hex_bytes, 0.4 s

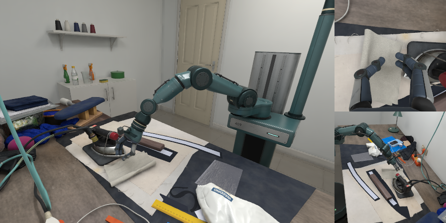R -171 416 579, -47 84 -27, -74 -22 64, 20, tips 0 -18 122, 10 17 123, -10 17 123. Camera 485, 1 36 93, 100 -3 0

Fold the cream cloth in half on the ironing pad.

6E65FE69D91A6B99CFCF8800800800800800800800800800
